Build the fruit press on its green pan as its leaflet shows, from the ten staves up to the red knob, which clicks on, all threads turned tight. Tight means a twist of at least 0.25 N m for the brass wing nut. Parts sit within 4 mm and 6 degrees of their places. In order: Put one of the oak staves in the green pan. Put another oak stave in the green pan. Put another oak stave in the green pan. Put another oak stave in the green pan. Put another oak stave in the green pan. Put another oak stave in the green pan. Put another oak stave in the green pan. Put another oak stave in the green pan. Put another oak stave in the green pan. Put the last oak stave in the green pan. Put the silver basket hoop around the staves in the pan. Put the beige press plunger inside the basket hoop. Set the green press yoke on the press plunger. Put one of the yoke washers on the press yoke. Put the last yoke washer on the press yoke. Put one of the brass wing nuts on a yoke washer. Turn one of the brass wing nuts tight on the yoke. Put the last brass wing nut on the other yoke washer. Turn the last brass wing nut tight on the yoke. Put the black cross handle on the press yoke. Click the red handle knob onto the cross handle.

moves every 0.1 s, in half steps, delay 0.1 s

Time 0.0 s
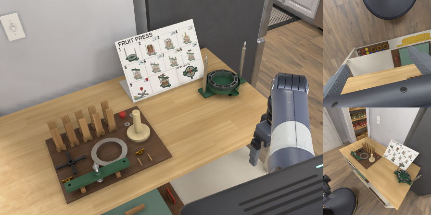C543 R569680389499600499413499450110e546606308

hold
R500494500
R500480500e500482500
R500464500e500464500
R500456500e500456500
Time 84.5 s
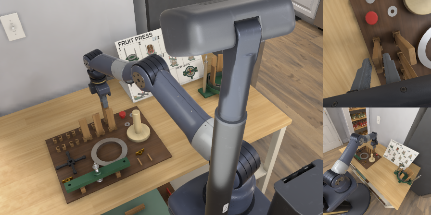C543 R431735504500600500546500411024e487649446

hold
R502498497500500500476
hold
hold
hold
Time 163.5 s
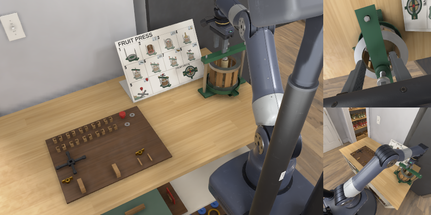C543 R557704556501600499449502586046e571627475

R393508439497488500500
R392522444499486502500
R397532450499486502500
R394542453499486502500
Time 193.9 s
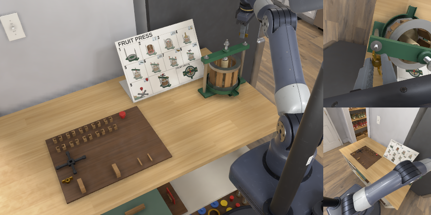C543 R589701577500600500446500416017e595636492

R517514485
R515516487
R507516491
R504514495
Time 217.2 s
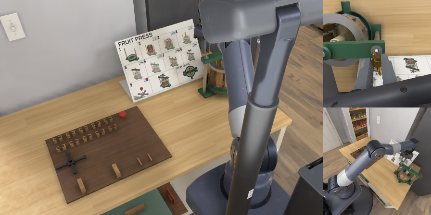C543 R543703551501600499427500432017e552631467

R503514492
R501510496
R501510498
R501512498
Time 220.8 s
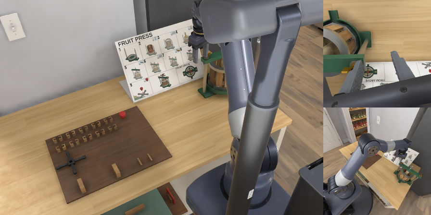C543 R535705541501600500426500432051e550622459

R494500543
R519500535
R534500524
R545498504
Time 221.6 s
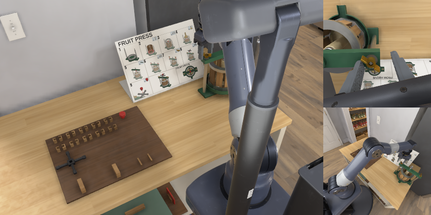C543 R543705545500600500427500432051e552627464

R484500459
R466500476
R457498494
R455498516
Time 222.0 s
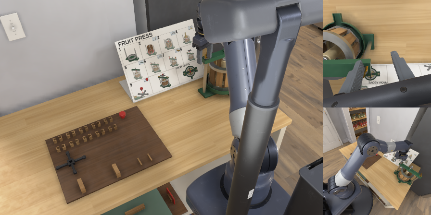C543 R539705539500600500427500432051e552621458

R464498533
R480498542
R500500546
R523500533
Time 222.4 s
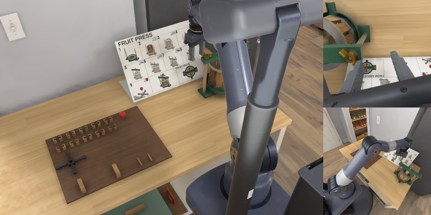C543 R533705546501600499427500432051e548627463

R538498517
R545498497
R547500478
R537500463
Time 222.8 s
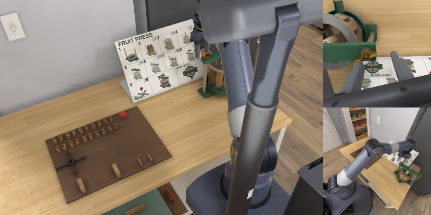C543 R540705549500600500427500432050e551630466

R523498452
R498498453
R478498463
R461500482
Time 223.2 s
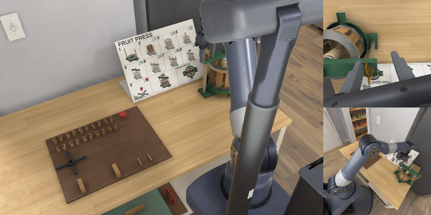C543 R543706540500600500427500432051e553622459

R453500502
R457500522
R467498535
R484498543
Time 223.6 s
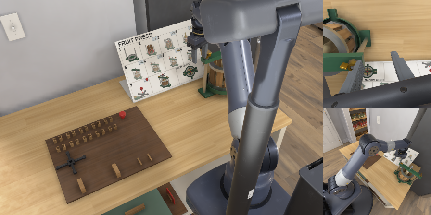C543 R534706542501600500426500432051e549623460

R507498543
R529500528
R542502515
R540504511
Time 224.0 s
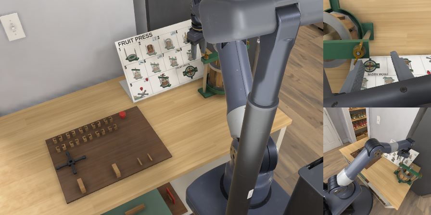C543 R536706549500600499427500432050e549631466

R534506511502496501500
R526510500500482500500
R521510486501470498500
R511506486501478498500
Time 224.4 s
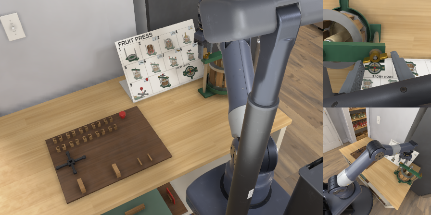C543 R543708551500600500433500426051e552632468

R505500494500492500500
hold
hold
R500496497500500500479
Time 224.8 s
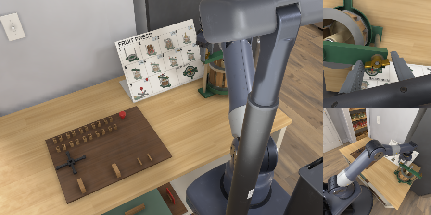C543 R544709549500600500439500421051e553630467

hold
hold
hold
R500498497500508500500
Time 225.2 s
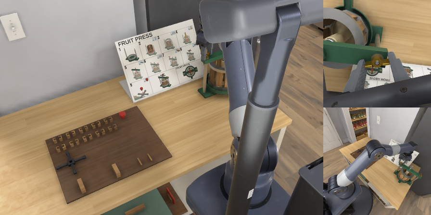C543 R544708550500600500439500421041e553630467

R500498497502544501500
R500498497502580501500
R500498497500596500500
R498498499500600500500
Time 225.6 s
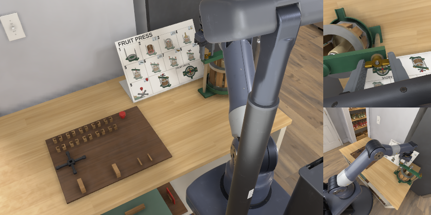C543 R544708550500600500412500453041e553630466

R498498499502600501500
R498498499502602501500
R500498500502600501500
R500498500502600501500
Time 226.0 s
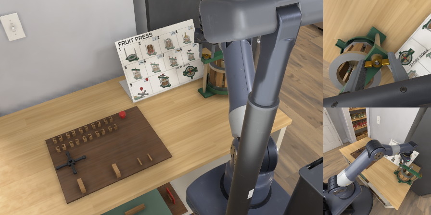C543 R544708550501600500404501526041e553630467

R500498500502600501500
R500500500503600502500
R500500500503602502500
R500498500503594502500
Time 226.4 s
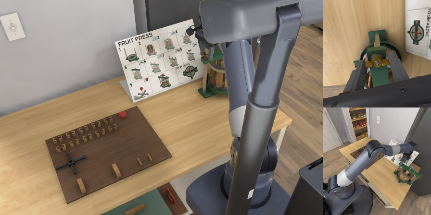C543 R544708550501600499448501585041e553631467

R500498500502560501500
hold
hold
hold
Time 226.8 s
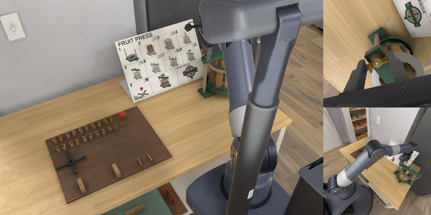C543 R544708550500600500481500598041e553631467

R502498501502502501510
hold
hold
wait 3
R501488496
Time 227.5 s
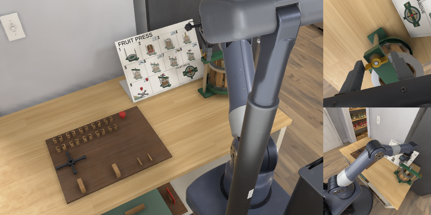C543 R544708550500600500481500598051e553631467

R501466496
R492460491500498500500
R476474482500494500500
R453492466500490500500
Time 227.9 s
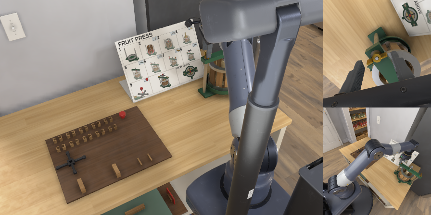C543 R543703549500600500481500598051e553629465

R428504449502484501500
R411514436502480501500
R404520431500478500500
R403524432499478502500
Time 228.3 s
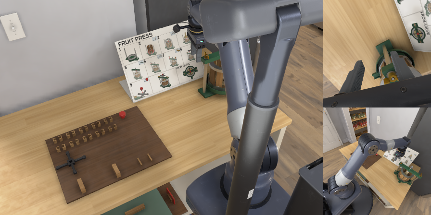C543 R529704539500600501470499595051e547622458

R403528432499480502500
R406530432500480500500
R409532432500480500500
R409534432500480500500
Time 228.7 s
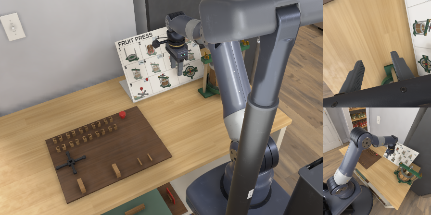C543 R507710524500600501455499589051e537618451

R409534432500480500500
R409536432499480502500
R409538432499480502500
R410536433500480500500
